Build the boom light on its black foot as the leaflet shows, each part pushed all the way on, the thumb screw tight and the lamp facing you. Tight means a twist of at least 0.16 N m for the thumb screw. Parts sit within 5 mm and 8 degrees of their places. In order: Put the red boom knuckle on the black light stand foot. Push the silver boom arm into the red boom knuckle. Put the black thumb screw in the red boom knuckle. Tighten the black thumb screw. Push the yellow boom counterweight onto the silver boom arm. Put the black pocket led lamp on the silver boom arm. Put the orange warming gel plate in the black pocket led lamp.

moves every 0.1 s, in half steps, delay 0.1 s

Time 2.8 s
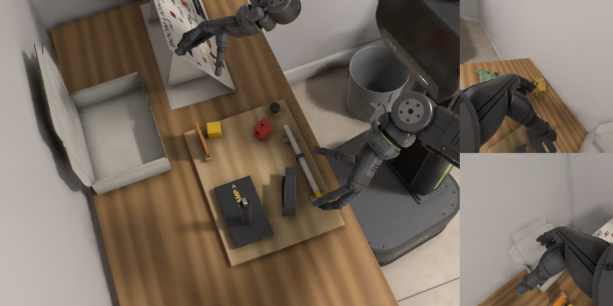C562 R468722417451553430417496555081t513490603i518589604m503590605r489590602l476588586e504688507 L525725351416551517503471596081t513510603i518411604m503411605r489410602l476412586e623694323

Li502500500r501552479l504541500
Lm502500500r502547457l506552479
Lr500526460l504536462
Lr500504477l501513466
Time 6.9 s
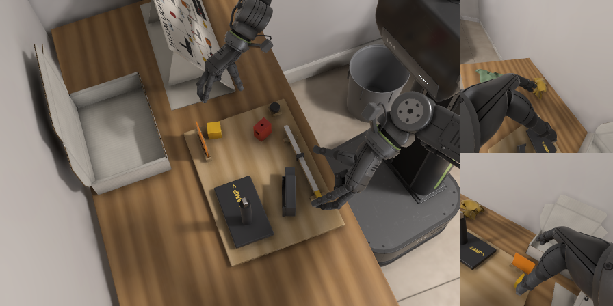C562 R475774432498591459412479457081t513489603i520589604m505590605r492534556l482533550e514752533 L525725351416551518503471596081t513511603i520411604m505411605r492466556l482467550e623694323

R496516530513494511500e517506514
R499508519508496507500e510502510
hold
hold
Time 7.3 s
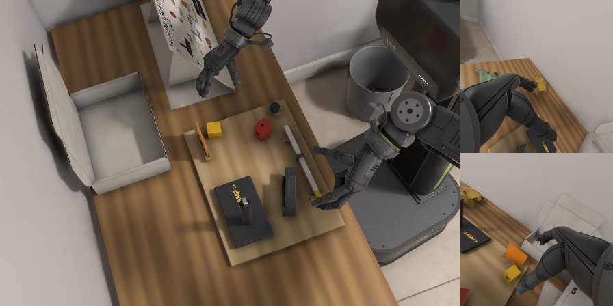C562 R473777438492594467416476451081t513489603i520589604m505590605r492534556l482533550e517753536 L525725351416551517503471596081t513511603i520411604m505411605r492466556l482467550e623694323

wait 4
R503498501
hold
hold
R503498501 L501500502
L499506507505502497500
L497518520512504493500
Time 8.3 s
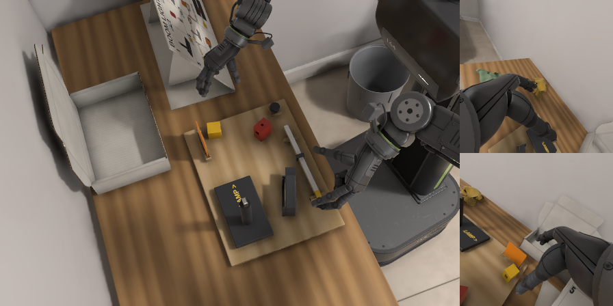C562 R473777438492594467416476451081t513489603i520589604m505590605r492534556l482533550e517753536 L525725351416551517503471596081t513511603i520411604m505411605r492466556l482467550e623694323

L495534535525508488500
L494550554540510482500
L492562576555514476500
L494570600570516470500
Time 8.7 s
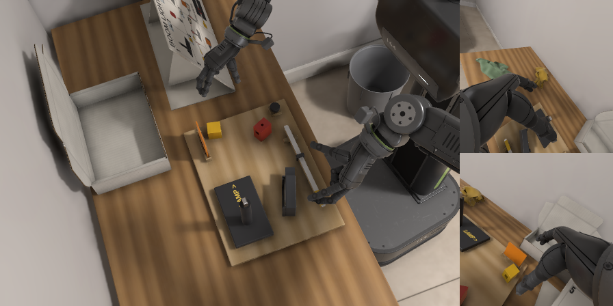C562 R473777438492594467416476451081t513489603i520589604m505590605r492534556l482533550e517753536 L524731357420553528504457590081t513511603i520411604m506411605r492466556l482467550e620694323

L495570622584514466500e448514497
L496562644600512462500e439520498
L497544658614506459500e434522500
L494522669627498456500e427534500
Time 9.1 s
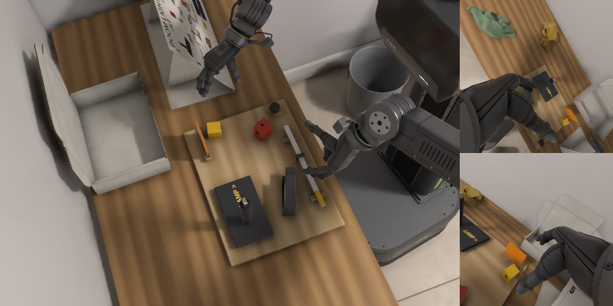C562 R473777438492594467416476451081t513489603i520589604m505590605r492534556l482533550e517753536 L523742378433547557498421562081t513511603i520411604m506411605r492466556l482467550e612696323

L484496667637486453500e423542502
L470472659645474448500e418554505
L449454639649460442500e418570505
L426446610649448435500e416576510
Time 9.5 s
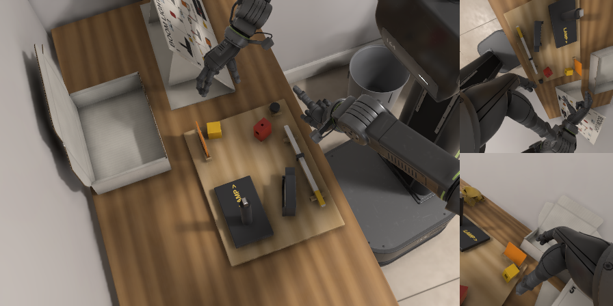C562 R473777438492594467416476451081t513489603i520589604m505590605r492534556l482533550e517753536 L520741405435513575472404493081t513511603i520411604m506411605r492466556l482467550e600701323

L403452577647436427500e418588514
L387472543639424417500e423598518
Re498500497 L377506514629418407500e429604521
L379544492618414395500
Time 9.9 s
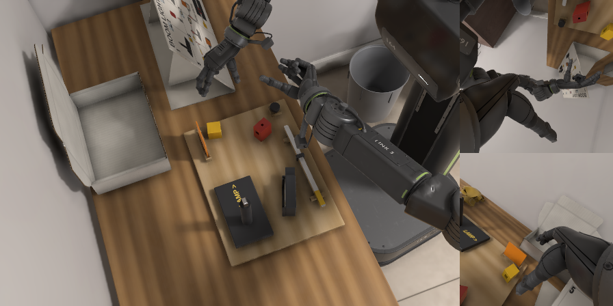C562 R473777438492594467416476451081t513489603i520589604m505590605r492534556l482533550e518752536 L504733416413494549458456420081t513511603i520411604m506411605r492466556l482467550e587712326

L392586483604416387500
L414622482591422380500e452608534
L445648492580428377500e458610540
L477662504568438377500e466608542
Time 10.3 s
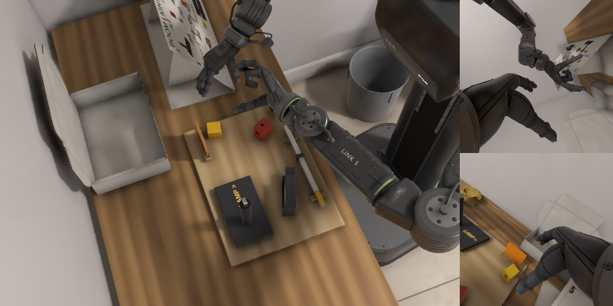C562 R473777438492594467416476451081t513489603i520589604m505590605r492534556l482533550e517752536 L486747413407534513496526403081t513511603i520411604m506411605r492466556l482467550e577727330

L506662519559450380500e472596543
L532652533548462386500e480586541
L549632542542472394500e483572539
L559608545533480408500e487560535
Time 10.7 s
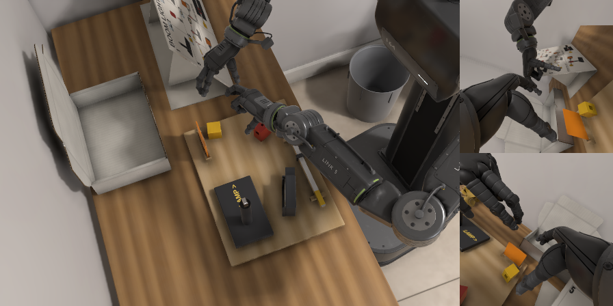C562 R473777438492594467416476451081t513489603i520589604m505590605r492534556l482533550e517752536 L487774416443582511544542421081t513511603i520411604m506411605r492466556l482467550e572743336

L558582543528486423500e492548530
L553560537521492440500e493536525
L542538529517496456500e495526519
L529522518509498472500
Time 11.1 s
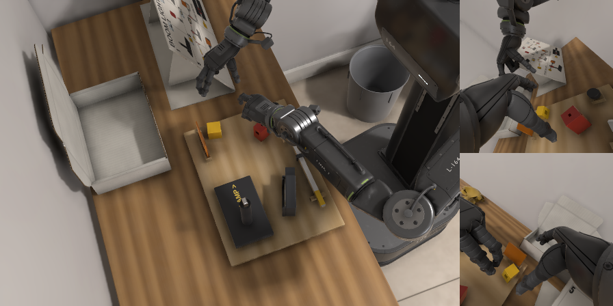C562 R473777438492594467416476451081t513489603i520589604m505590605r492534556l482533550e517752536 L496788423480595522565530430081t513511603i520411604m506411605r492466556l482467550e571752341

L517510509
hold
hold
hold
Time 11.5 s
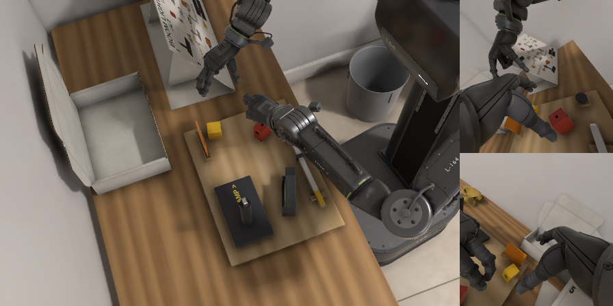C562 R473777438492594467416476451081t513489603i520589604m505590605r492534556l482533550e517752536 L499790425489596525568526432081t513511603i520411604m506411605r492466556l482467550e570754343

hold
hold
hold
L504496500
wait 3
L504516495t500499500i500504501m500502500
L508536493t500493501i500510501m500507500
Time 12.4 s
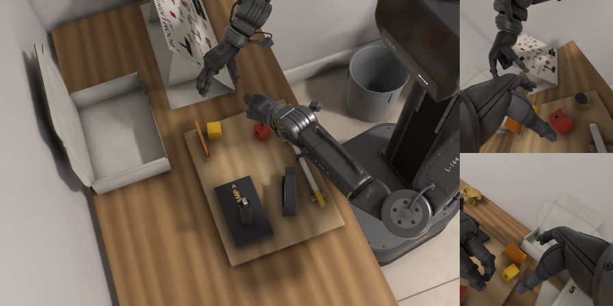C562 R473777438492594467416476451081t513489603i520589604m505590605r492534556l482533550e517752536 L499790425489596525568526432081t513511603i520411604m506411605r492466556l482467550e570754343

L507558496t500488501i500514501m500512500
L503568501t500485501i500512500m500512500
L502554503t500487500i500510500m500512500
L502532503t500495500i500504500m500505500
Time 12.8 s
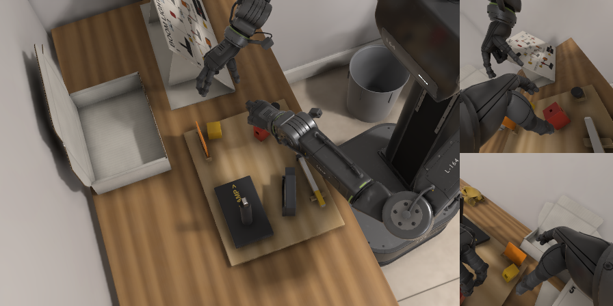C562 R473777438492594467416476451081t513489603i520589604m505590605r492534556l482533550e517752536 L500797424489596525568526432063t513499605i520425606m506422605r492466556l482467550e572757343

Lt500495500i500503500m500505500
Lt500496500i500501500m500501500
Lt500488499i500504499m500504499r500500498l500500498
Lt500499500i500501500m500501500r500501500l500500499
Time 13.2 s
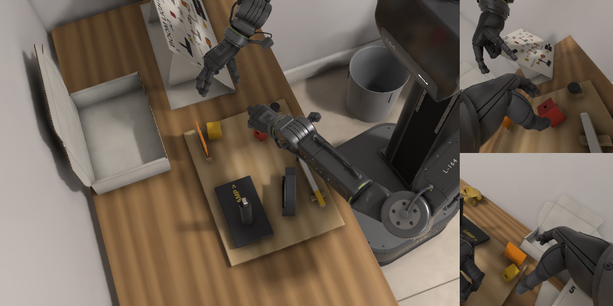C562 R473777438492594467416476451081t513489603i520589604m505590605r492534556l482533550e517752536 L500801425489596525568526432049t513491605i520430606m505429605r492466556l482467550e572759344

L502502499t500493500i500505500m500506500r500500499l500500499
L499516503t500502500i500501500m500500501r500500501l500500501
L498532508t500499500i500502500m500502500
L497544511501498502500t500497500i500505500m500505500
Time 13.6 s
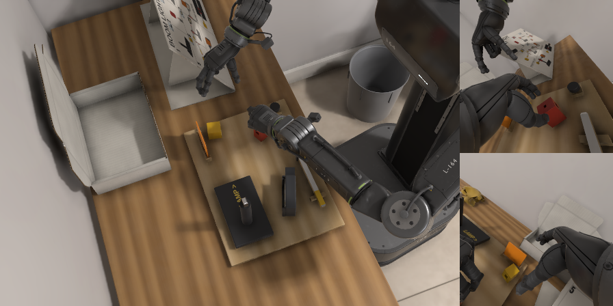C562 R473777438492594467416476451081t513489603i520589604m505590605r492534556l482533550e517752536 L500802425489596525568526432038t513484604i520434605m505433605r492466555l482467549e572760345

L498546513i500505500
L499534510t500496500i500505500m500505500
Lt500496500i500505500m500505500
L501508502498500501500t500499500i500505500m500505500
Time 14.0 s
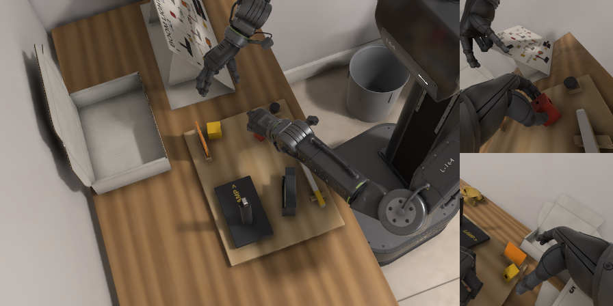C562 R473777438492594467416476451081t513489603i520589604m505590605r492534556l482533550e517752536 L499809427488596525569526432031t513482604i520439605m505438605r492466556l482467550e572763348

Lt500501500i500505500m500505500
L502500499i500500499m500505500
Li500499500m500505500
Lt500495499i500503499m500502499
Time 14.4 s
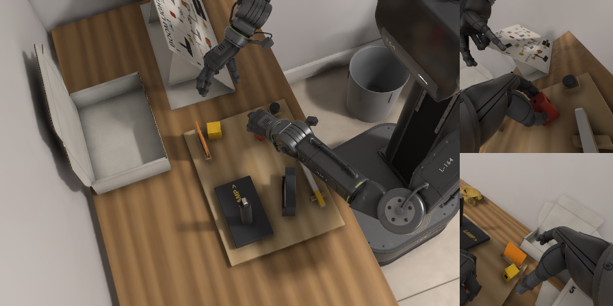C562 R473777438492594467416476451081t513489603i520589604m505590605r492534556l482533550e517752536 L499810427488596524569526432028t513483605i520443605m505443606r492466556l482467550e572764348

Lt501486497i499508499m500505498r500500498l500500498
L503494498t501478494i499511497m499509496l501500498
L503474498500496500500t502477493i499511497m499510496r500500497
L501448493500492500500i499512497m499511496l501499498
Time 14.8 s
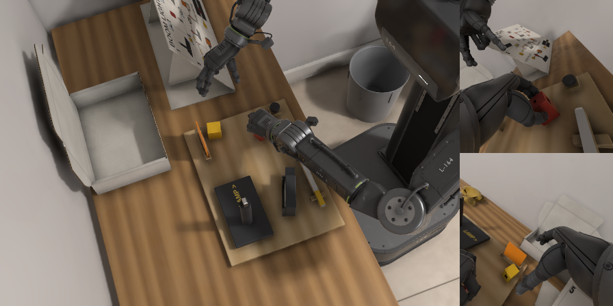C562 R473777438492594467416476451081t513489603i520589604m505590605r492534556l482533550e517752536 L499810427488596524569526432024t513481604i520444605m505444605r492466554l482467549e572764348

L498416471500480500500r500500498
L495394446499468498500r500500498l500500498
L492384420499454498500t502477493r500500498l500500498
L487386399498444497500e524460452
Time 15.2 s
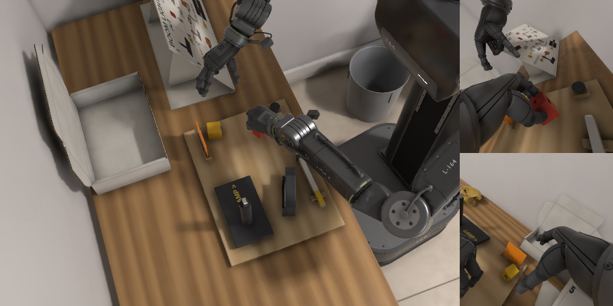C562 R473777438492594467416476451081t513489603i520589604m505590605r492534556l482533550e517752536 L498799423486596523574525438023t513481604i521445605m505445605r492466552l482466547e573761345

L484392385498434497500r500500498l500500498e526460453
L482398377498430497500
L480404371498426497500
L481410368500424496500t503477493m500510496r500499498l500499499
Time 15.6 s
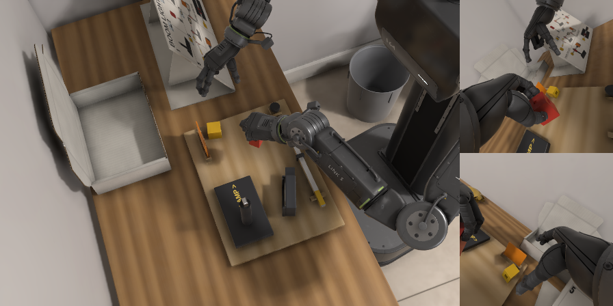C562 R473777438492594467416476451081t513489603i520589604m505590605r492534556l482533550e517752536 L495782406482597517591523465023t512481604i521445605m505445605r492467549l482467544e577755337

L480418362500424496500
L481426359500428496500e509446472
L480440353499434498500e513438470
L479460356499440498500e514438472
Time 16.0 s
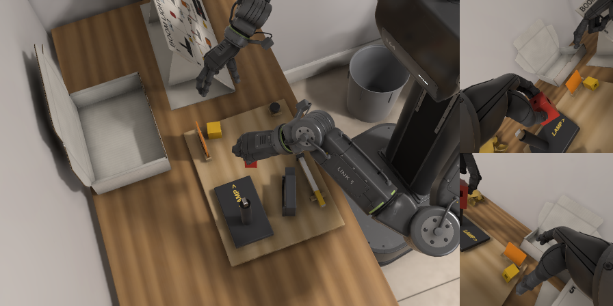C562 R473777438492594467416476451081t513489603i520589604m505590605r492534556l482533550e517752536 L492769385479597509598521504023t513481604i521445605m505445605r492466548l482466543e580749333

L483498384499454498500i498511496r500499499l500499499e515456478
L490530421499466498500e510484490
L496538456e507500496
Le505502497
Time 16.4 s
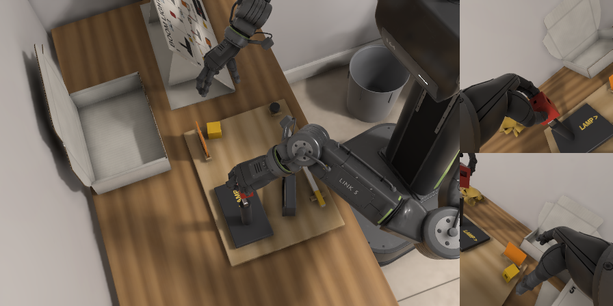C562 R473777438492594467416476451081t513489603i520589604m505590605r492534556l482533550e517752536 L488767365479598503593520530023t513481604i520445605m505445605r492465547l482465543e582741329

hold
hold
hold
hold
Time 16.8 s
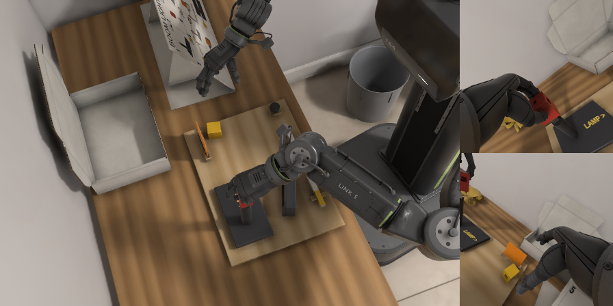C562 R473777438492594467416476451081t513489603i520589604m505590605r492534556l482533550e517752536 L488770363478598502592520534023t513481604i520445605m505445605r492465547l482465542e583742329

L503502501500496500500
L503506501502494499500
L503510501501494497500
L503512501
L502518499
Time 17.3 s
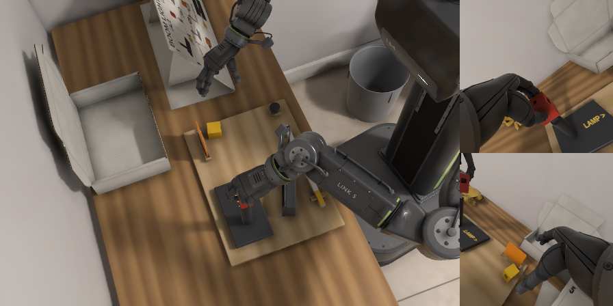C562 R473777438492594467416476451081t513489603i520589604m505590605r492534556l482533550e517752536 L488771363479598501591519536023t513481604i520445605m505445605r492465547l482465542e582742329

L503524498
L504530500
L504532500
L503524501
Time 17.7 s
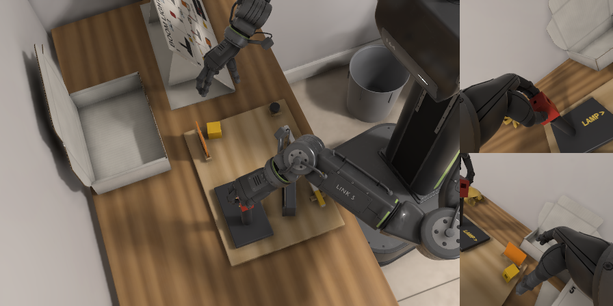C562 R473777438492594467416476451081t513489603i520589604m505590605r492534556l482533550e517752536 L488776363480598501591518537023t513481604i520445605m505445605r492465547l482465542e582744329

hold
hold
hold
hold
Lt502488497i499506498m500505498
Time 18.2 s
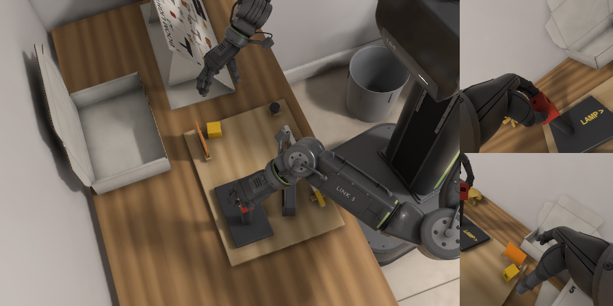C562 R473777438492594467416476451081t513489603i520589604m505590605r492534556l482533550e517752536 L488778363480598501591519537023t513481604i520445605m505445605r492465547l482465542e583745330

Lt500499500i500500501m500500501
Lt500501500i500499500m500499500
Lt500501500i500499500m500498500
Lt500502499i500498499m500498499
Lt500502500i500497500m500497500
Lt500505500i500494500m500493500r500500501l500501503
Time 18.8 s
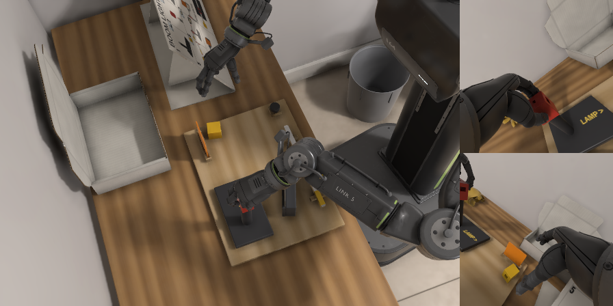C562 R473777438492594467416476451081t513489603i520589604m505590605r492534556l482533550e517752536 L488778363480598501591518537028t512483604i520443605m506443605r492465547l482465542e583745330

Lt500503500i500494500r500501505l500501502
Lt500501500r500501504l501502504
Ll500501502
R521504493501502497500t500505501i500492501m500494500 L506484499t500497500i499500500m500501500r500500505l501501505
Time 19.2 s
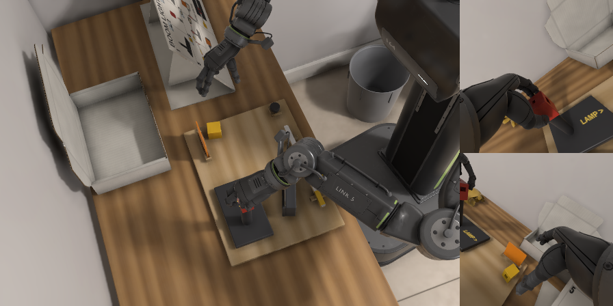C562 R473777438492594467416476451081t513489603i520589604m505590605r492534556l482533550e517752536 L488778363480598501591518537038t512487604i520437605m506436605r492466550l482466545e583745330

R555514480502504495500t500511501i500486501m500489500 L511460499t501492499i499504500m500504499r500500504l500500503
R595528465501506490500t500511501i500487501m500488500 L531440503503500501500t500498500i500501500m500502500r500500504l500500503
R628540454503510485500t500512500i500489500m500488500 L560434512506500499500t500496500i500501500m500502500r500500501l500500501e528450473
R636546449503512480500t500512500i500489500m500488500e504584438 L583454522510502497500t501489498i500505499m499505499r500500498l500500499e544436464
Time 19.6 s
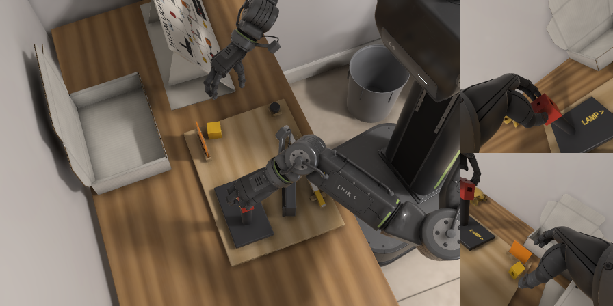C562 R479779436494595468415478452066t513499605i520576606m505580605r492534556l482533550e518756535 L489774363480598501591518537031t513482604i520439605m506438605r492466555l482467549e583744329

R628546451502514478500t500512500i500490500m500488500e496570436 L593486526511502496500t500498500i500501500m500501500r499500500l501500500e551450464
R613546453503512480500t500512500m500488500e473532439 L594518528513502495500t501492499i500505500m500505499r500500499l500500499e555480471
R600548453501510481500t500504500i500495500m500495500e438474438 L588538531513502495500t499506501i500498501m500498501r500500501l500500501
R594556454502508483500t500503500i500496500m500496500e409430432 L585552533515504494500r500500501
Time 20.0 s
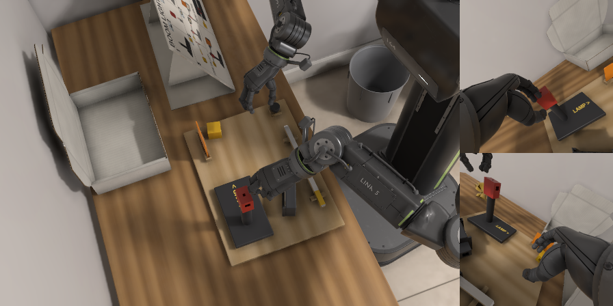C562 R500787428502595469410488458039t513513605i520564606m505565605r492534556l482533550e517767526 L502769367480598507591516537023t513476603i520441605m505441604r492466555l482467549e591736324

R589564459502510483500t500499500i500499500m500499500e393400411 L583560534514504492500
R577576466503510485500t500507499i500496499m500495499r500500499l500500499e399398394 L586570534517504493500
R556588469502508487500t500503500i500499500m500499500l500500499e433440400 L592586538518504492500
R535586476t500507499i500496499m500497499e467482425 L593604544520504491500
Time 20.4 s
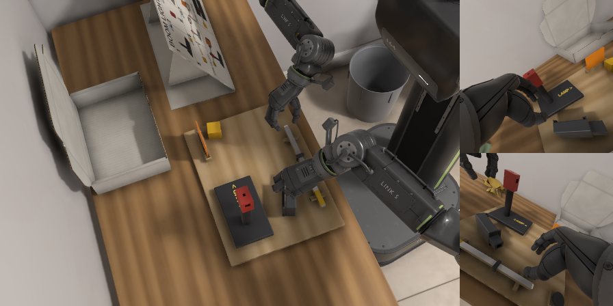C562 R515796420509595469407496463032t513516604i520561605m505561605r492534556l482533550e503756512 L515778372483598514592510537029t512481604i520439605m505440605r492466555l482467550e599740321

R521560484502502495500t500499500i500501500m500502500l500500501 L586618548518504492500
R511532491 L570624550517504493500
L543616545513502495500
R500504500502500499500 L524596535
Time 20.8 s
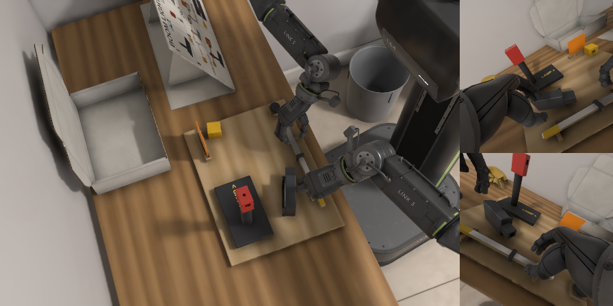C562 R520807417511594469406500465028t513519604i520560605m505560605r492534555l482533550e499754503 L529796379488596524593503535030t512482604i520439605m505439605r492466555l482467550e608749322

L510562522
R501498502
hold
hold
